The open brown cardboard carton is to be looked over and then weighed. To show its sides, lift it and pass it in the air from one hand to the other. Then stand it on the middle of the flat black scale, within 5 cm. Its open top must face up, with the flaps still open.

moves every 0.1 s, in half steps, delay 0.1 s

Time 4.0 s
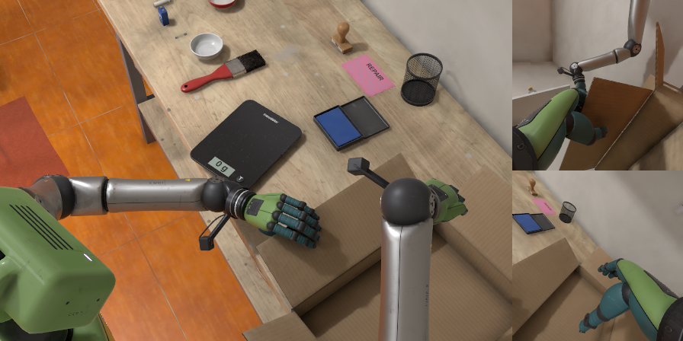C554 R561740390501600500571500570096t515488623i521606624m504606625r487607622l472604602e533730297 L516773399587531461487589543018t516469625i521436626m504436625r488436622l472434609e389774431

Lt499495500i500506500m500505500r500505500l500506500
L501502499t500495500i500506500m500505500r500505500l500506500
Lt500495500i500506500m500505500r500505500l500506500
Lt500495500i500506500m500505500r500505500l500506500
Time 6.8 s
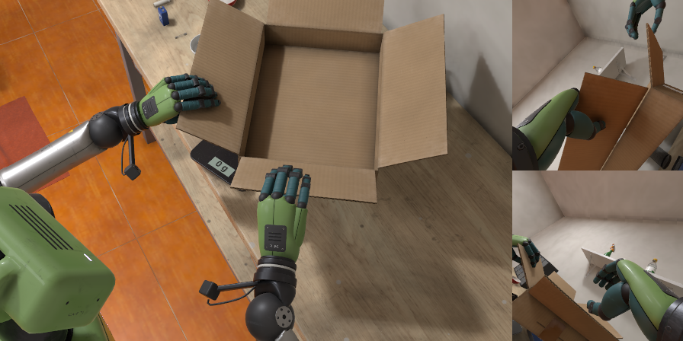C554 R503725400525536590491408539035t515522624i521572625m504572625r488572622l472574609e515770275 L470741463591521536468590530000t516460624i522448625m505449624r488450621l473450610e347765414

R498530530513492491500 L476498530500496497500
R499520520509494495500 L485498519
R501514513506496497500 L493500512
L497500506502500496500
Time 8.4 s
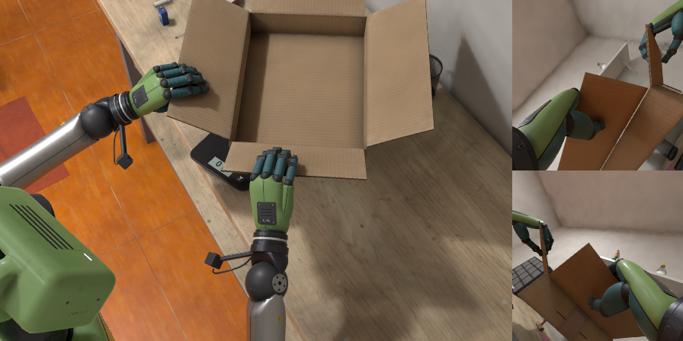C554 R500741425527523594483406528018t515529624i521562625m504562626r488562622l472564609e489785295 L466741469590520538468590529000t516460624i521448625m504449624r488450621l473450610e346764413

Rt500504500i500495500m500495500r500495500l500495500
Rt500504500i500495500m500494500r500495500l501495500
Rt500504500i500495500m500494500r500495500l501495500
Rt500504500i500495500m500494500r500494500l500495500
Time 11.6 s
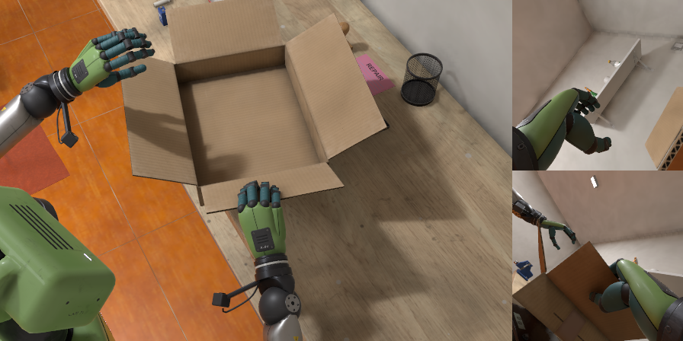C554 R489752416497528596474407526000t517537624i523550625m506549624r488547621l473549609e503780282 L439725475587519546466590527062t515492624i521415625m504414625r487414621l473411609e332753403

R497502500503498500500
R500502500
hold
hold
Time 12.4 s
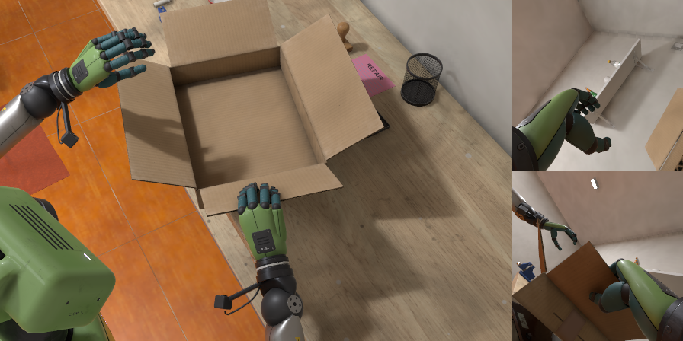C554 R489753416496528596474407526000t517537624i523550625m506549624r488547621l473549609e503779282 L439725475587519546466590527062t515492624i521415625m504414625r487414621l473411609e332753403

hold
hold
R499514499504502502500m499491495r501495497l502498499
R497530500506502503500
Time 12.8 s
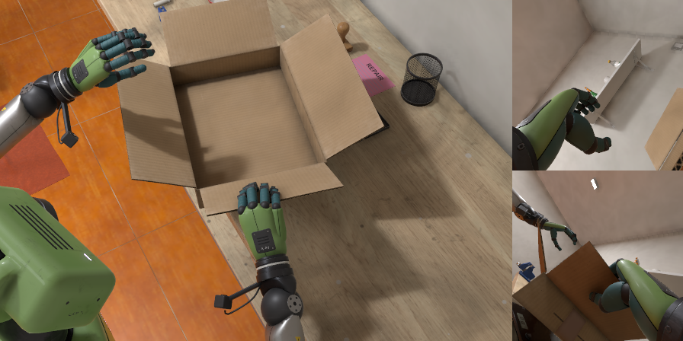C554 R489753416496528596474407526000t517537624i523550625m506549624r488547621l473549609e503779282 L439725475587519546466590527062t515492624i521415625m504414625r487414621l473411609e332753403

R499538501507502502500
R500540500506502500500
R499536499
R499528499t501533483i496483491r501496498l500500499
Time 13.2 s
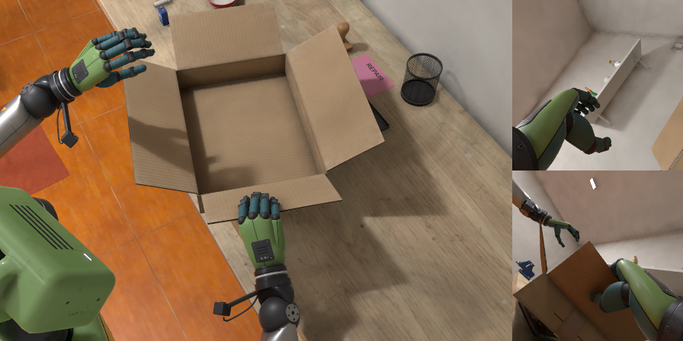C554 R489763416497526597476406524000t517537624i523551625m502548624r488546621l474548609e495785281 L439725475587519546466590527062t515492624i521415625m504414625r487414621l473411609e332753403

R500518500
R500512500504500502500t500525489i497487494m502493496r501497499
R500508500t501509497i500495498m501498499r500499500l501499500
R500504500t501499500i502500500m500501500r500501500
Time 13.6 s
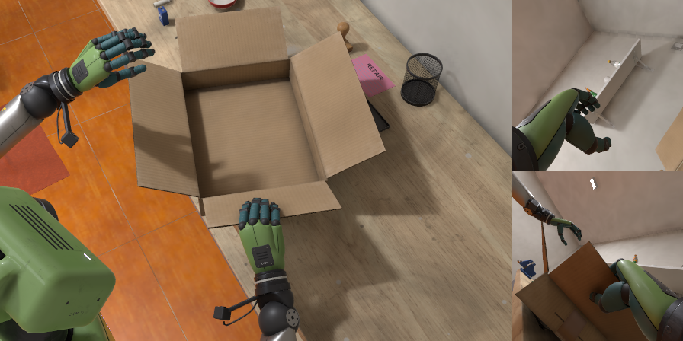C554 R489766416497525597476406524000t516537624i521551625m502548624r488547621l474548608e493786281 L439725475587519546466590527062t515492624i521415625m504414625r487414621l473411609e332753403

R500502500t501499500i502501500r500501500l500501501
Rt500499500i501502500m499502500r500503500l500502500
Rt500499500i501503500m499503500r500503500l500504500
Rt500496499i501508500m499508500r499507500l500507500
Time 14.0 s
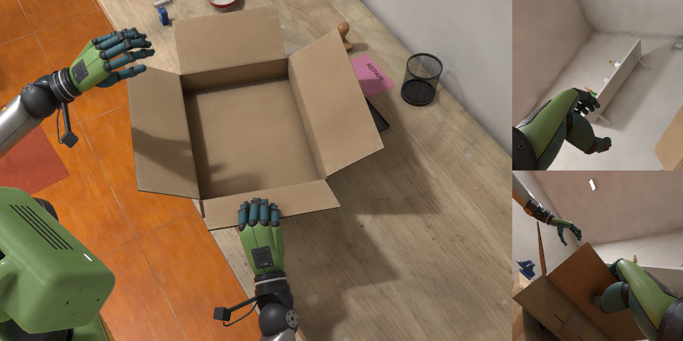C554 R489766416497524597476406523002t516534624i523553625m502550624r488549621l474549609e492787281 L439725475587519546466590527062t515492624i521415625m504414625r487414621l473411609e332753403

Rt499490499i500512500m500514501r500515500l499516501
Rt499490499i499511500m502509500r499513501l499515501
R500502500t499495500i498507500m502508500r500507500
Rt500501501m502505501r500505500l500505500
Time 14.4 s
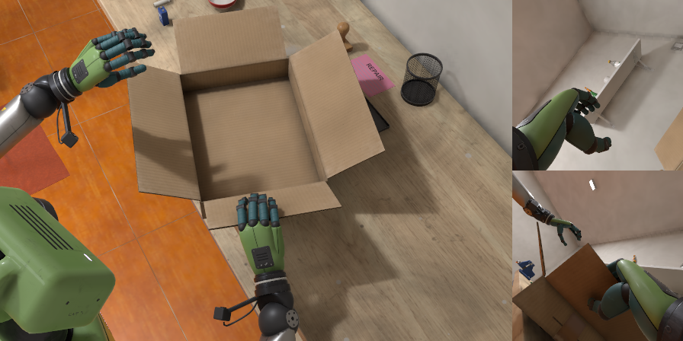C554 R489766416497524597476406523024t515524623i523565625m502562624r487563622l473565610e492787281 L439725475587519546466590527062t515492624i521415625m504414625r487414621l473411609e332753403

R500502500t500503501i499501500m501504501r501504500
hold
Ri499500500
hold
R503494489t500495500i500506500m500506500r500506500l500506500
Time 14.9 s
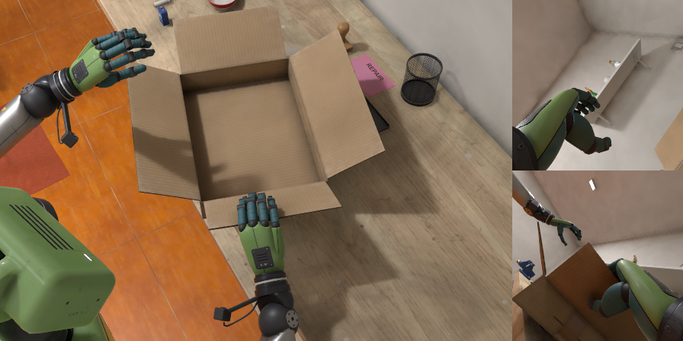C554 R489766416497524597476406523025t515527624i521566625m504566625r488567622l473568610e492787281 L439725475587519546466590527062t515492624i521415625m504414625r487414621l473411609e332753403

R505482470t500489500i500511500m500511500r500511500l500512500
R512470451t500484500i500516500m500515500r500515500l500516500
R515460437t500483500i500517500m500517500r500517500l500514500
R515446440501502499500t500486500i500513500m500514500r500514500l500510499
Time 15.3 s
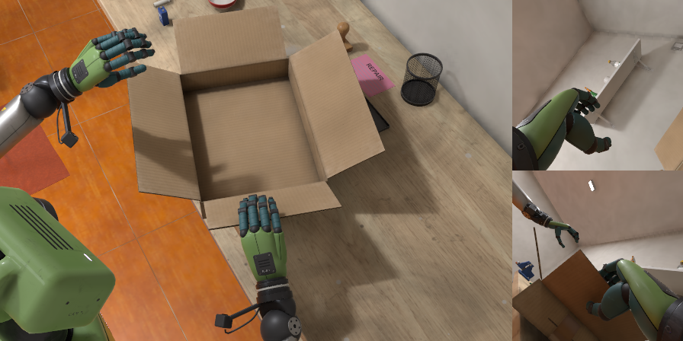C554 R490762408497524597476406523051t515514625i521580625m504580625r488580622l473583610e496785272 L439725475587519546466590527062t515492624i521415625m504414625r487414621l473411609e332753403

R511430457i500508500
R508418482500504500500i500503500l500504499
R504412504500506500500
R501424516500506500500
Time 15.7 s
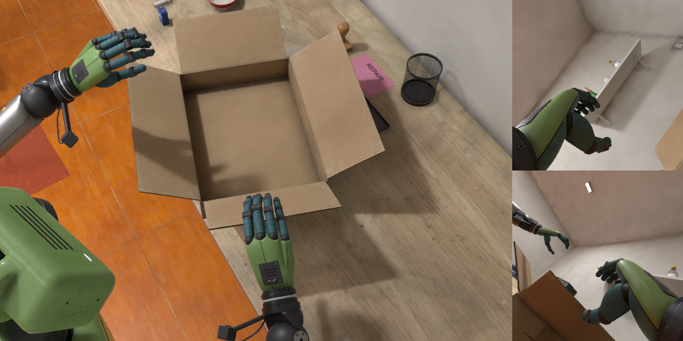C554 R493748401499524597476406523072t515503625i521590625m504591625r488591622l473591609e502780267 L439725475587519546466590527062t515492624i521415625m504414625r487414621l473411609e332753403

R501442518
R500464514500502500500
R501486507
hold
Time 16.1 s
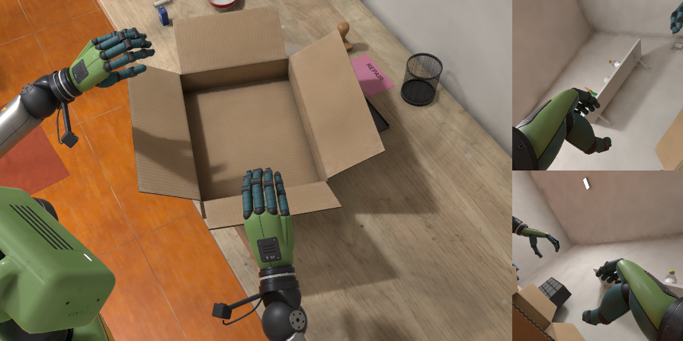C554 R493735404502524597477406524073t515503625i521590625m504591625r488591622l473591609e509775273 L439725475587519546466590527062t515492624i521415625m504414625r487414621l473411609e332753403

R500500500
hold
hold
hold
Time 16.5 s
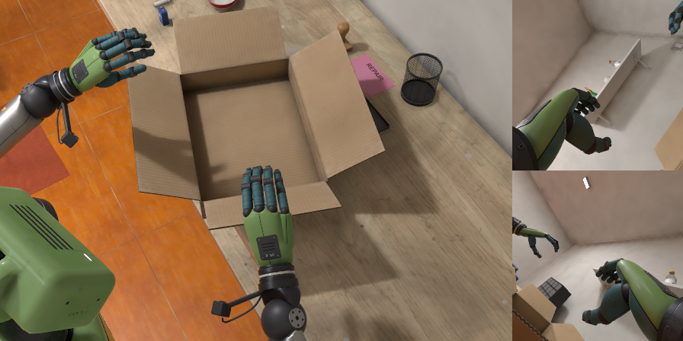C554 R493735404502524597477406524073t515503625i521590625m504591625r488591622l473591609e509775273 L439725475587519546466590527062t515492624i521415625m504414625r487414621l473411609e332753403

hold
hold
hold
hold
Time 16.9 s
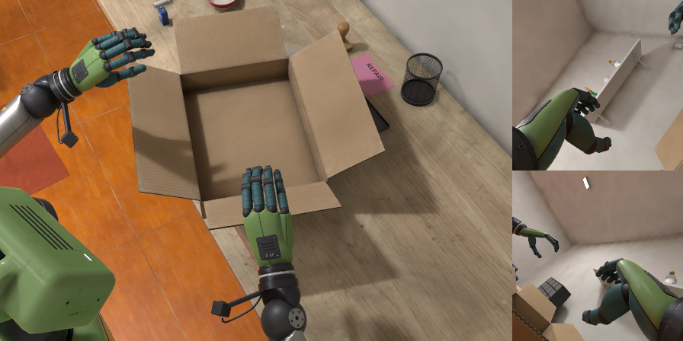C554 R493735404502524597477406524073t515503625i521590625m504591625r488591622l473591609e509775273 L439725475587519546466590527062t515492624i521415625m504414625r487414621l473411609e332753403

done
